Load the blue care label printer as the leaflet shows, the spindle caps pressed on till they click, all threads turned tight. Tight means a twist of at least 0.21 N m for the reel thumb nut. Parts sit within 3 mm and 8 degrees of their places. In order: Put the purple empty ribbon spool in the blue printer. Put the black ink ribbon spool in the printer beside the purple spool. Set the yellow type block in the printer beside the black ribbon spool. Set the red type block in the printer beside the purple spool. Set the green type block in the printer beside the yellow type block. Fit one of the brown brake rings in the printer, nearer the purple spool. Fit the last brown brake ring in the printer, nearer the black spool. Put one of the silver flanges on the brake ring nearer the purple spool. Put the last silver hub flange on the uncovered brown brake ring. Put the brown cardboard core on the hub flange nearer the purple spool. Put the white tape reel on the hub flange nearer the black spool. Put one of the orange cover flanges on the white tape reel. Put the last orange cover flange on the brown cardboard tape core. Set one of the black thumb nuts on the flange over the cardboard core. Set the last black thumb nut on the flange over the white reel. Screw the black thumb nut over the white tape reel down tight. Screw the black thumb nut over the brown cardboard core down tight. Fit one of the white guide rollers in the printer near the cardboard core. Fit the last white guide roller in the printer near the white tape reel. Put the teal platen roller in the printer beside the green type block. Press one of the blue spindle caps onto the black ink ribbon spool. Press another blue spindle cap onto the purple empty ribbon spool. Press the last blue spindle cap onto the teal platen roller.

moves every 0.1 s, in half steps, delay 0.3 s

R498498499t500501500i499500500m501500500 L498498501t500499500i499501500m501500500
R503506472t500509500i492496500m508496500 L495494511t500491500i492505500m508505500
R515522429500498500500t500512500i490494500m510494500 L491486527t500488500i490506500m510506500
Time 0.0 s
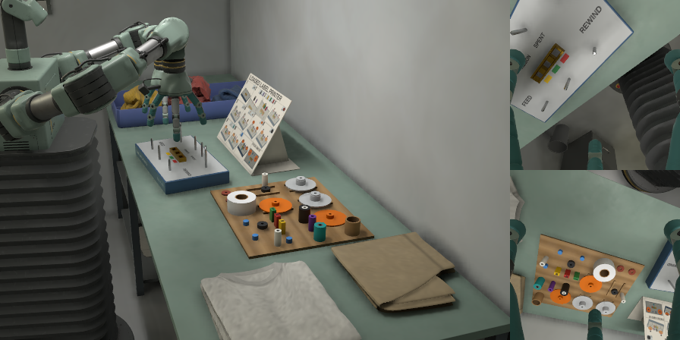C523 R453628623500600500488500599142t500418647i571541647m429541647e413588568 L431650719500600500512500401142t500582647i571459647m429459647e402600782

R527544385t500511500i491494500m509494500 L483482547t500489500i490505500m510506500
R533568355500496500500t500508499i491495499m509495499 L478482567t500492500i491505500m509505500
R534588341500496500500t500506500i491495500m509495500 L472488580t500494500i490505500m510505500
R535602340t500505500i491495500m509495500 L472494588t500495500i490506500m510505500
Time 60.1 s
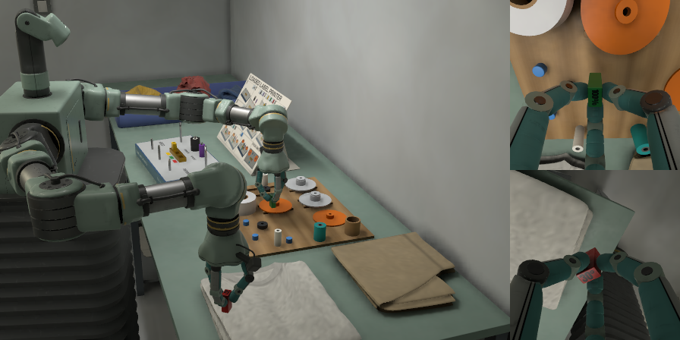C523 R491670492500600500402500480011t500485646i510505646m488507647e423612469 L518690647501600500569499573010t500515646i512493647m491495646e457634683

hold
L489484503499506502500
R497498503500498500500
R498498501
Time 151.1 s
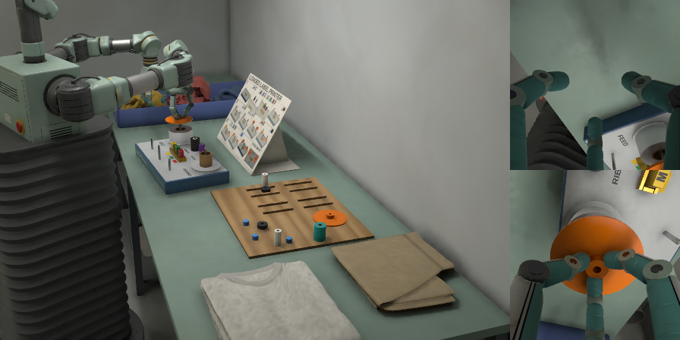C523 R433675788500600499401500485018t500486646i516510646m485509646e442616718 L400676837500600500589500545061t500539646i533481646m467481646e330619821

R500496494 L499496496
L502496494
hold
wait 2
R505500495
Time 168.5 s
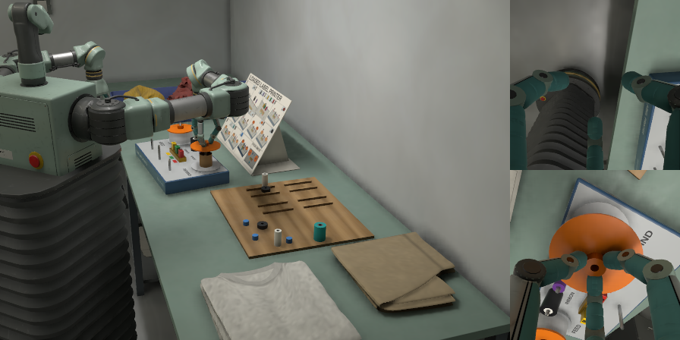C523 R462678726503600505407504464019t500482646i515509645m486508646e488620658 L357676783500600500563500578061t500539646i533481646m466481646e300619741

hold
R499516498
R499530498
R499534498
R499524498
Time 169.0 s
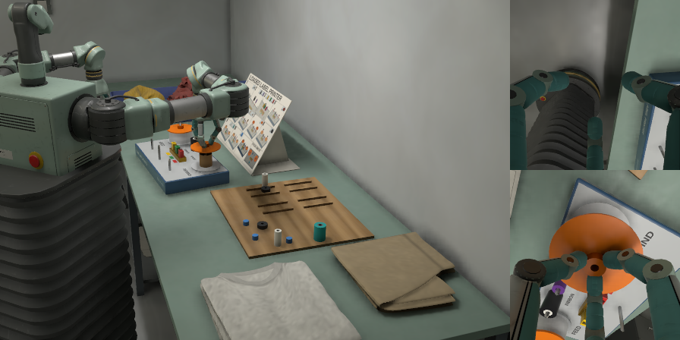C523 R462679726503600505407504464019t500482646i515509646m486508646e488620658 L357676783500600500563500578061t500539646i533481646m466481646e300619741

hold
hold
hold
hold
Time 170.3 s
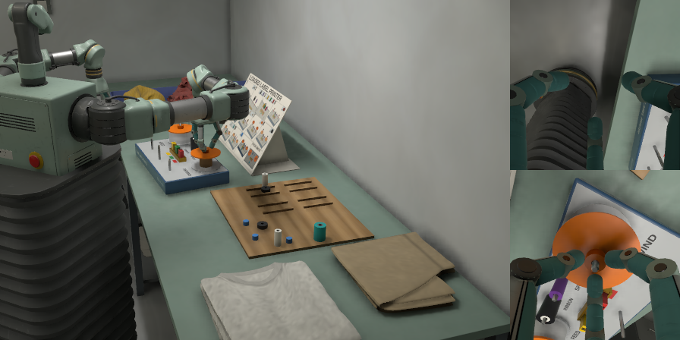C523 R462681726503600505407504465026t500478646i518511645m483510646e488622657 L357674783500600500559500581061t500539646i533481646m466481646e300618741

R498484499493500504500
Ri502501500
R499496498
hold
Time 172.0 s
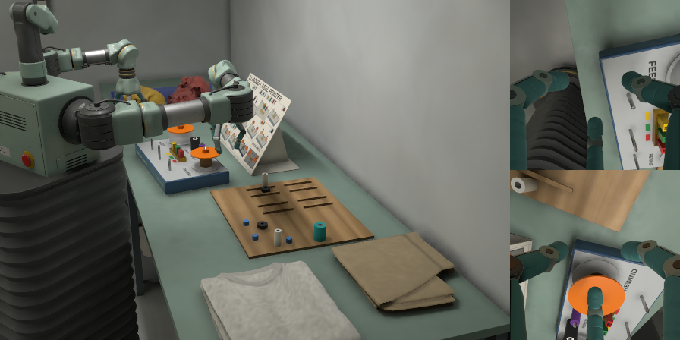C523 R482674703500600500401500486062t500461647i533519646m467519646e491617636 L391674782500600500575500566061t500539646i533481646m466481646e323618752

B504505411
B504506410
B505506411
B505506413
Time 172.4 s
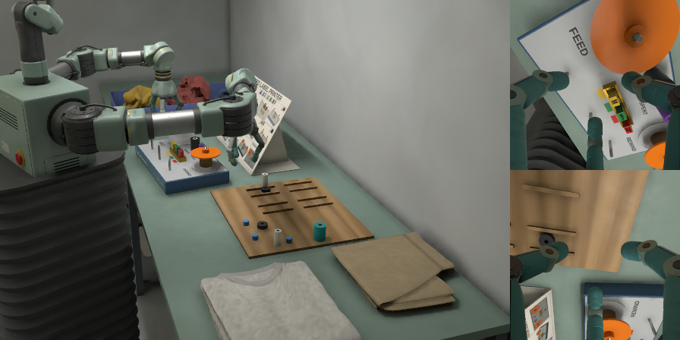C523 R496674675500600500400500508062t500461647i533519646m467519646e491617609 L426674773500600500588500547061t500539646i533481646m466481646e352618759

B504505415
B504505419
B504505424
B504505430
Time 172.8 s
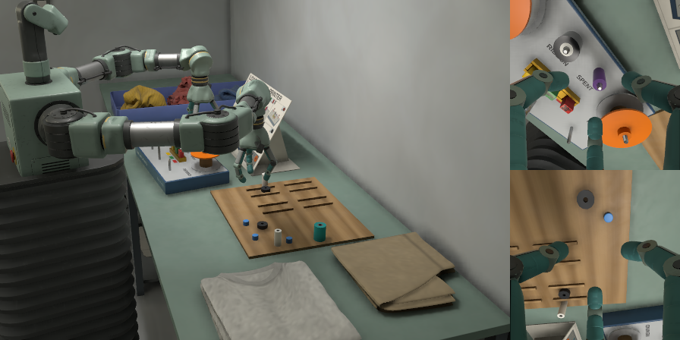C523 R504674647500600500404500529062t500461647i533519646m467519646e483617579 L456674757500600500596500527061t500539646i533481646m466481646e385618759

B503504437
B503503445
B502503454
B502503463
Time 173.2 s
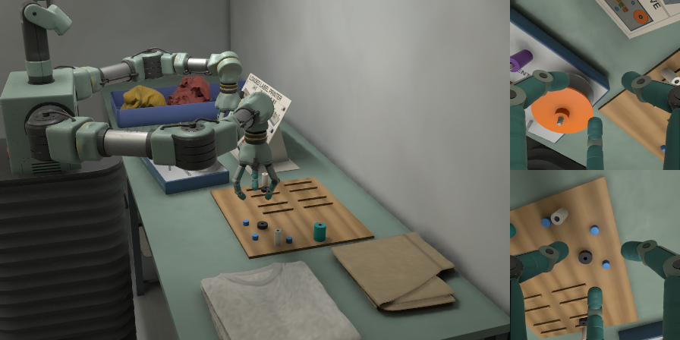C523 R505674614500600500414500551062t500461647i533519646m467519646e470617556 L485674733500600500600500504061t500539646i533481646m466481646e413618752

B501502474
B501501484
hold
hold
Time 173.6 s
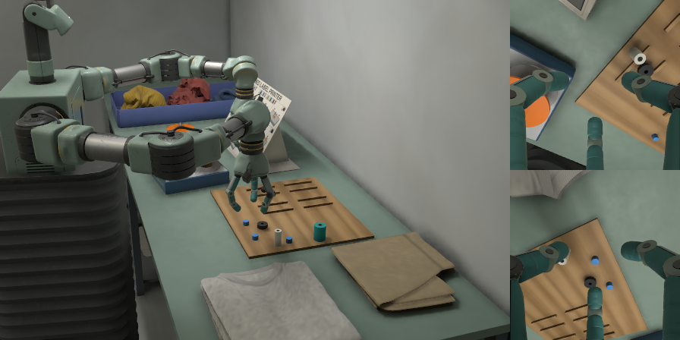C523 R503674599500600500420500560062t500461647i533519646m467519646e460617543 L496674719500600500600500493061t500539646i533481646m466481646e430618745

hold
R504502532 L508506486
R512508565 L521518468
R520526605 L538538450
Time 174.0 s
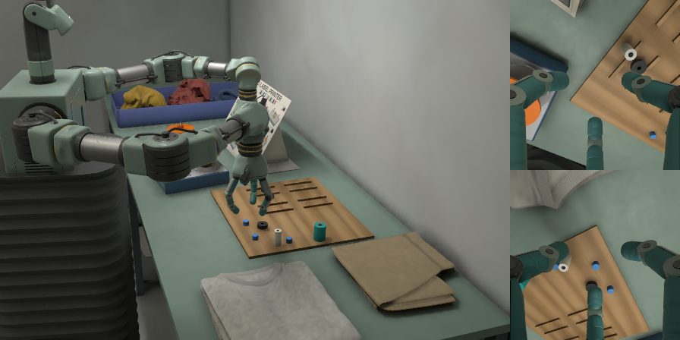C523 R502674595500600500422500563062t500461647i533519646m467519646e458617540 L499674715500600500599500490061t500539646i533481646m466481646e433618743

R526544627 L547554440
R527562640 L552566437
R527572640 L550572437
R522572628 L545568442
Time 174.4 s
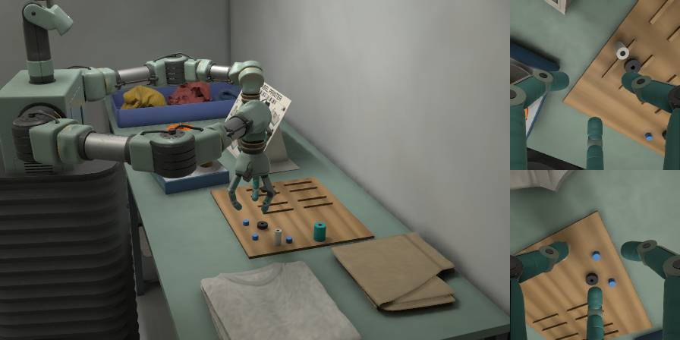C523 R504675603500600500422500563062t500461647i533519646m467519646e461618547 L501676712500600500599500490061t500539646i533481646m466481646e436619740

R517570608 L536562450
R512558580 L525550461
R507546552 L515536473
R503528528 L506522485
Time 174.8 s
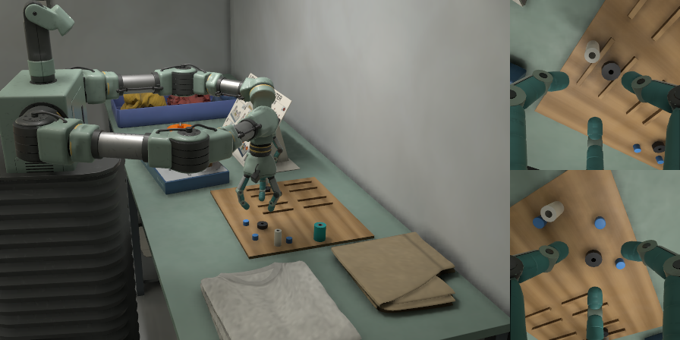C523 R509687627499600500422500563062t500461647i533519646m467519646e465624568 L511689702499600500599501490062t500539646i533481646m466481646e443625728

hold
hold
hold
hold
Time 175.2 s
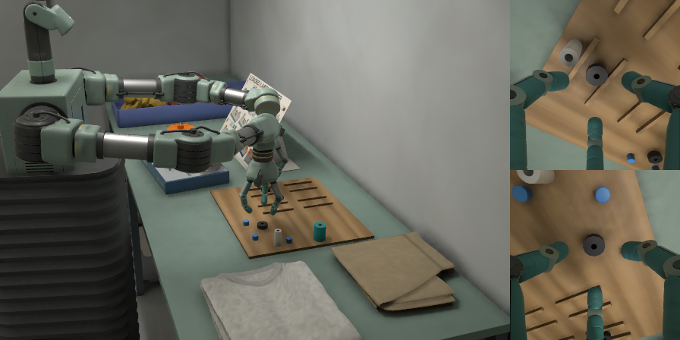C523 R510694635499600500422500563062t500461647i533519646m467519646e466629580 L514695698499600500599501490062t500539646i533481646m466481646e446630721

hold
hold
R497498497 L497496497
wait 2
L499498498503514495500
R497496497 L499498498505528491500
L501500498507540489500
L500500500507544488500
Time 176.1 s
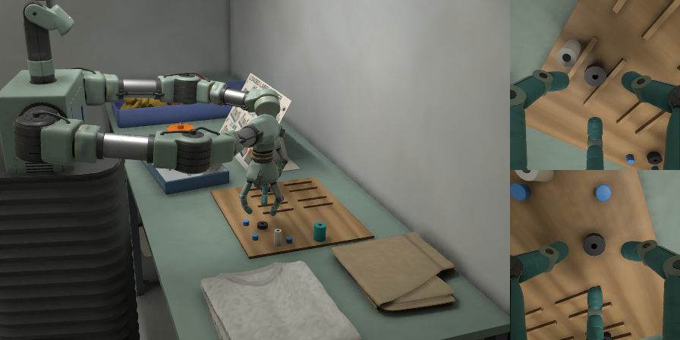C523 R511695636500600500422500563062t500461647i533519646m467519646e466630581 L514695698500600500599500490062t500539646i533481646m466481646e447630720

L500500500509546488500
L501500498510546486500
L501500498509548488500
L502500499509548488500
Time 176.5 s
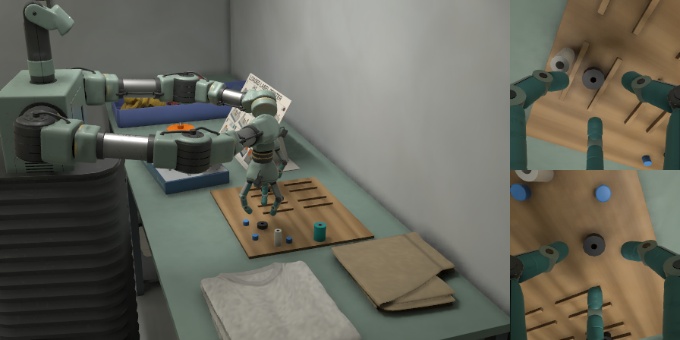C523 R510695635500600500422500563062t500461647i533519646m467519646e466630581 L515696698505600503595496471062t500539646i533481646m466481646e446630722

L502502501509548488500
L500508500507544488500
L500534500507532489500
L498560499
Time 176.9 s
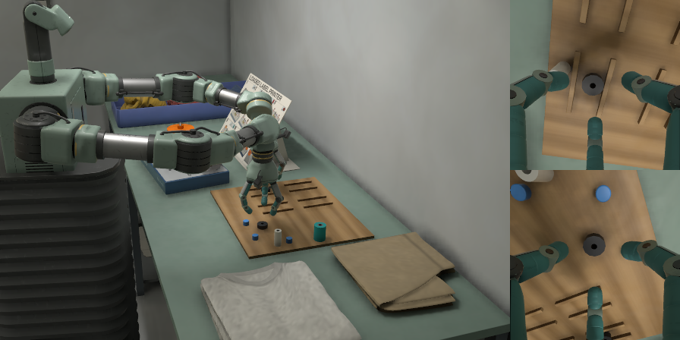C523 R510695635500600500422500563062t500461647i533519646m467519646e466630581 L515696698512599506586492450062t500539646i533481646m466481646e444630725

L499564498
L501548498500502500500
L512524503
L521506506
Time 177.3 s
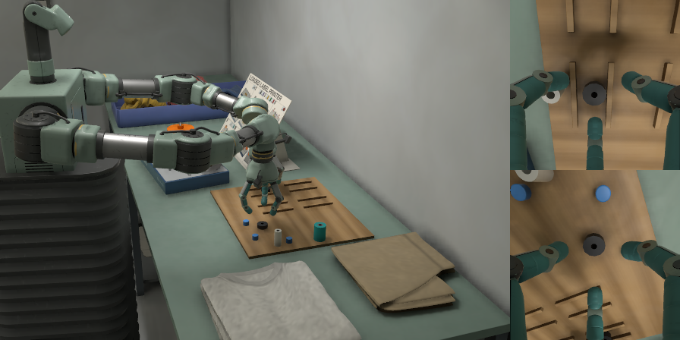C523 R510695635500600500422500563062t500461647i533519646m467519646e466630581 L516702698519598507574490433062t500539646i533481646m466481646e443632728

L529500508
L533496509
L534496511
L534496511
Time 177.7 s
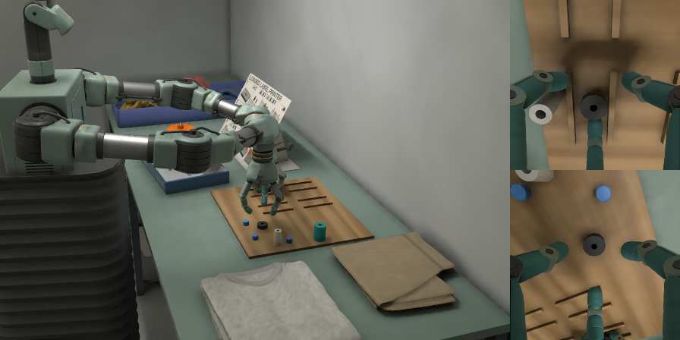C523 R511695635500600500422500563062t500461647i533519646m467519646e466630581 L518707698519598506574490433062t500539646i533481646m466481646e443636725

L534496511
L532496511
L525496509
L514494504
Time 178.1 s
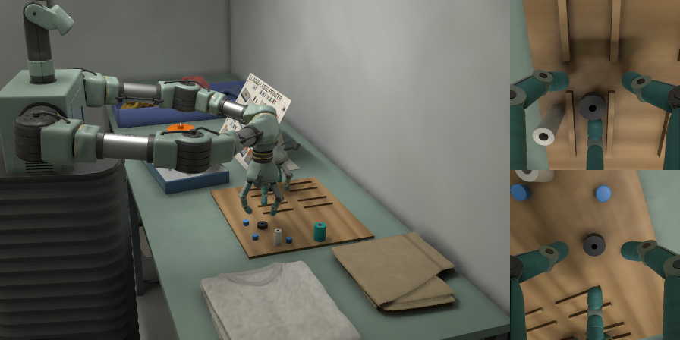C523 R511695635500600500422500563062t500461647i533519646m467519646e466630581 L524707700519598506574490433062t500539646i533481646m466481646e446636720

L500488500
L490476497
L479448494
L471422492
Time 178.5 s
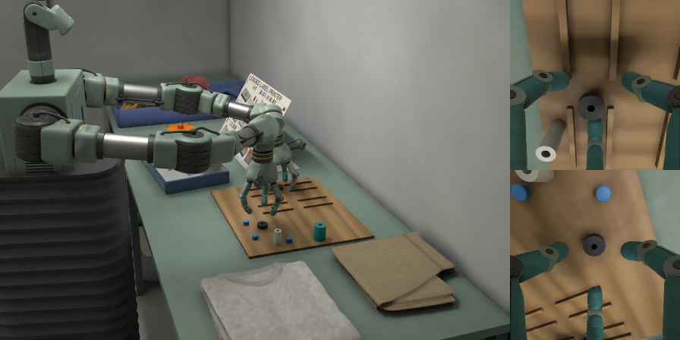C523 R511695635500600500422500563062t500461647i533519646m467519646e466630581 L528707702519598506574490433062t500539646i533481646m466481646e448636713

L471416492
L479428494
L488454497
hold
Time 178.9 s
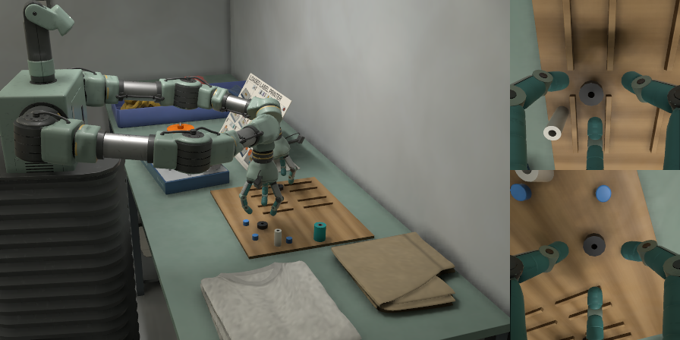C523 R511695635500600500422500563062t500461647i533519646m467519646e466630581 L526699701519598506574490433062t500539646i533481646m466481646e447633717

hold
hold
hold
R496516499t500504500i497498500m503498500 L496518501497496503500t500497500i497501500m503502500
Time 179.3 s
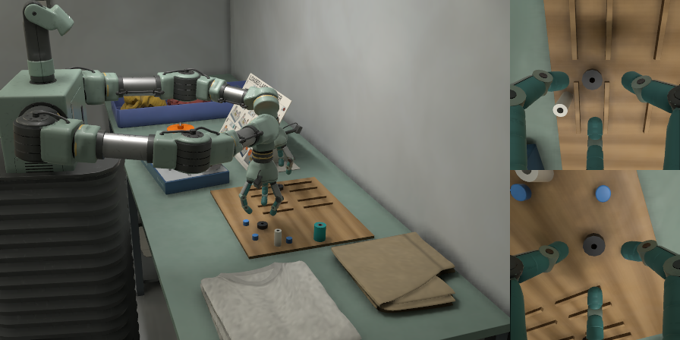C523 R510695635500600500422500563062t500461647i533519646m467519646e466630581 L525692701519598506574490433062t500539646i533481646m466481646e447627721

R497534497t500505500i496498500m504498500 L498540501494492507500t500496500m504502500
R499552498t500505500i496498500m504498500 L497560503491488510500t500496500i497502500
R499556498t500505500i496498500m504498500 L499566502491486510500t500496500i497502500m504502500
R499552498t500505500i496498500m504498500 L497562503492488508500t500496501i497502501m504502501
R496542499t500505500i496498500m504498500 L498552501494490507500t500496501i497502501
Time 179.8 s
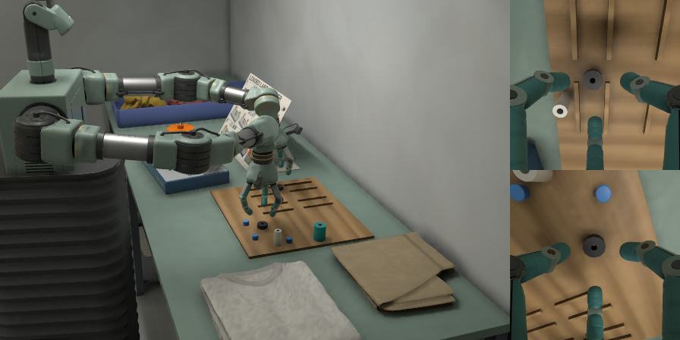C523 R510697635500600500422500563056t500464647i531518646m469518646e465631581 L525694701518598506575490434057t500537646i532482646m468482646e447628720

R496530499t500505500i496498500m504498500 L495538503t500495500i496502500m504502500
R496520499t500505500i496498500m504498500 L494524500498498501500t500494500i495502500m505503500
Rt500505500i496498500m504498500 L494512500t500494500i495502500m505503500
Rt500505500i496498500m504497500 Lt500495500i496502500m505503500
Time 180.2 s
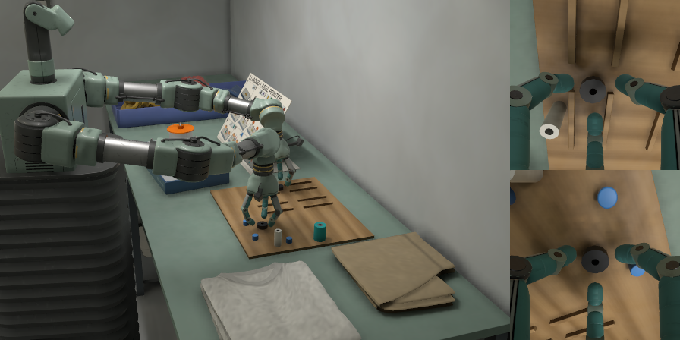C523 R511705635500600500422500563046t500470647i527516646m473516646e465636582 L525704701512599502579491440048t500532647i528484647m473484647e448634714

Rt500505500i496497500m504497500 Lt500494500i496503500m505503500
Rt500505500i496497500m504497500 Lt500494500i496503500m505503500
Rt500505500i496497500m504498500 Lt500494500i496503500m505503500
Rt500502499i497498499m503499499 Lt500499500i498501500m501501500
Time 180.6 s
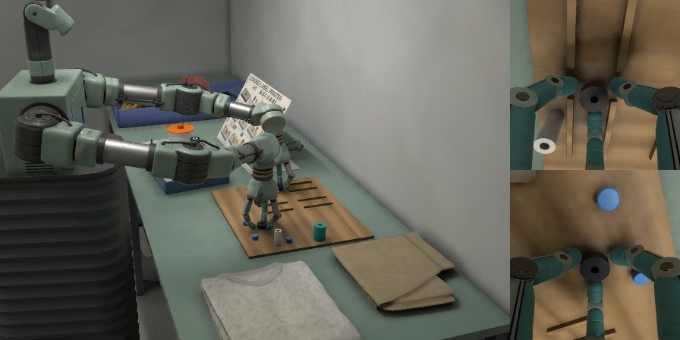C523 R511708635500600500422500563035t500476647i522513646m478513646e464638583 L525708702511599501580491441036t500525647i523486647m478487647e449636711

Rt500507497i491495496m509495496 Lt500494497i493504497m507504496
Rt500512494i484491492m516491492 Lt500489494i486508493m514508492
Rt500514493i482490490m517490490 Lt500485492i482511490m519511489
R496496499m517490491 Lt500486493
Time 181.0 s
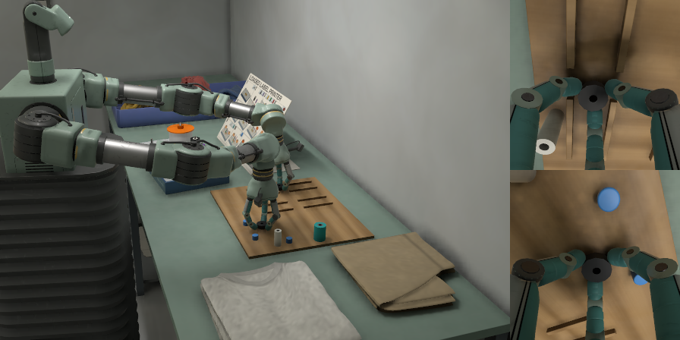C523 R511708635500600500422500563029t500480647i520512647m480512647e464638583 L525708702511599501580491441029t500521648i521488647m481489648e449637711

R496488499t500512494i483491491m516490491 Lt500487494i482510491m517511491
R496472499 L492494498
R497438497 L494486498
R496410499500496500500 L494472498
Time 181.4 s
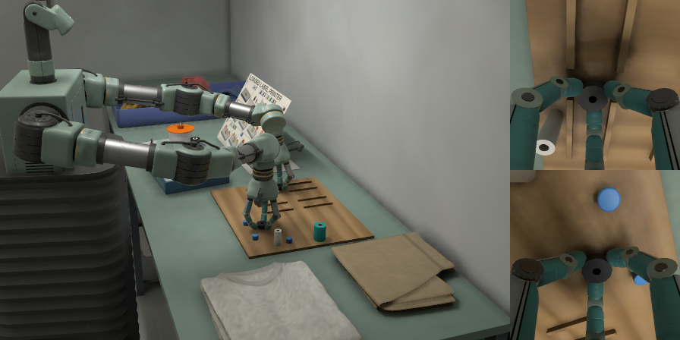C523 R511708635500600500422500563026t500481646i519511646m481511646e464638583 L525708702511599501580491441026t500519646i520489646m483489646e449637711

R496412499500470500500 L494436498
R494436498500440500500 L492408498500496500500
R491460495500414500500 L490408497498476501500
R488472493500404500500 L488430499495454503500
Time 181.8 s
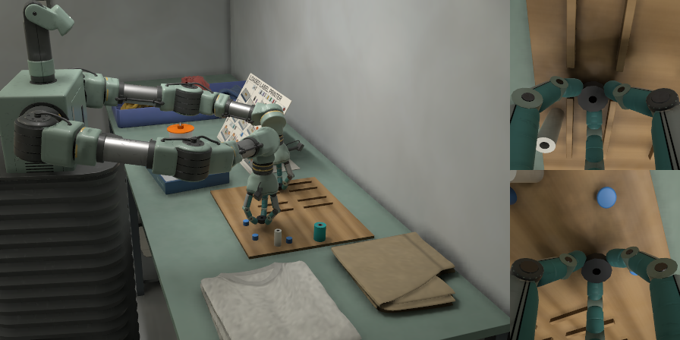C523 R511702635500600500422500562026t500481646i519511646m481511646e465634581 L525707702511599501580491441026t500519646i520489646m483489646e449636712

R486474490500400500500 L483454495495436505500e502488494
R484474490500398500500 L477464494492426506500
R482476489500398500500e503482490 L469468494494424507500
R482474491500398500500 L467470493494422507500
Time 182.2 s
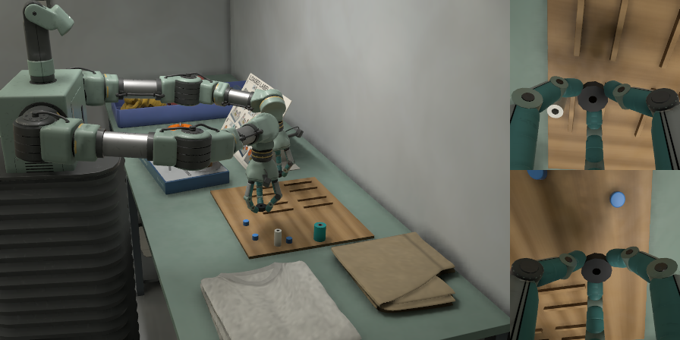C523 R510693635500600500405500531026t500481646i519511646m481511646e466627580 L525695702511599501585491448026t500519646i520489646m483489646e449629715

R480476490500398500500 L465470493495422505500
R482476491500398500500 L465470493495422505500
R482476489500398500500 L463470492497422505500i481509491m516512491
R480476489499398502500 L463470490497422505500
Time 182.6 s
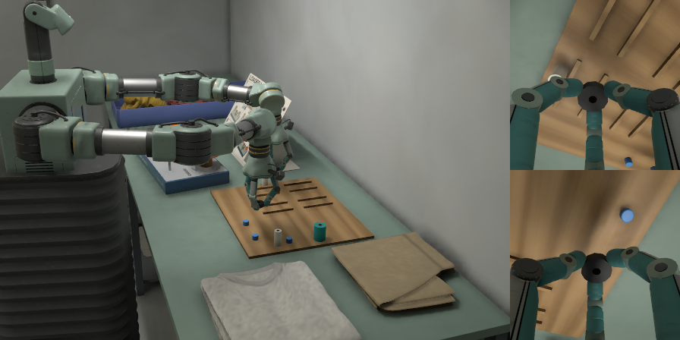C523 R508690634500600500403500477026t500481646i519511646m481511646e466623577 L521690701507600501599493485026t500519646i520489646m483489646e448628718

R482476489500398500500 L465472493497422505500
R482476489502398501500 L465472491497422505500
R482476489500398500500 L465474493498422506500
R480476489500400500500 L463474492498422506500i483510491m518510491
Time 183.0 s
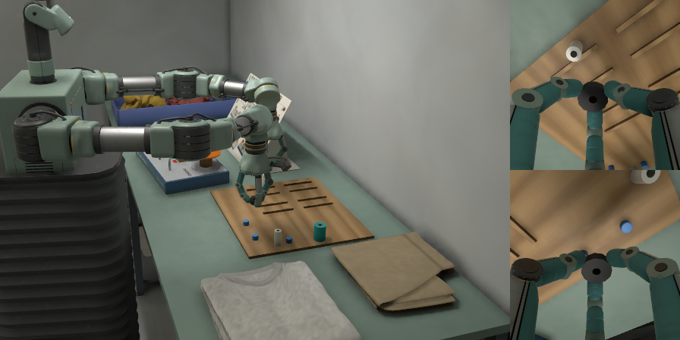C523 R505687632500600500429500430026t500481646i519511646m481511646e466619574 L516686700505600501596495527026t500519646i519488646m482490646e446626722

R480476489500400500500 L463474492500422506500
R480476489500400500500 L463474492500422506500
R480478490500398500500 L463474492500422506500
R480476490500398500500 L463476490500422506500
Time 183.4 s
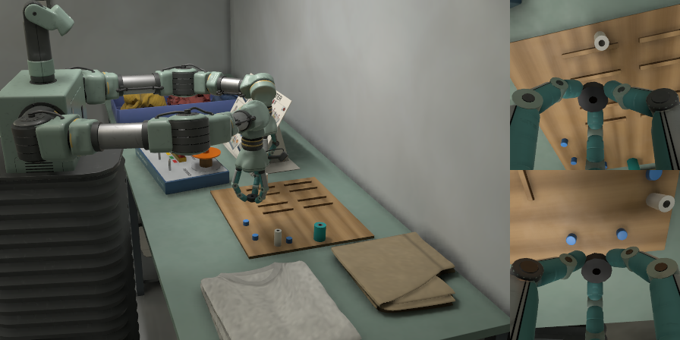C523 R503684631500600500469500405026t500481646i519511646m481511646e466614571 L512683699502600501580498560026t500519646i519488646m482490646e445625726

R480478489500398500500 L463478490503422505500
R480476489499398502500 L461478490503422505500
R480478489500398500500i482492491 L461478492503422505500
R480478489499398502500 L461478492503422505500
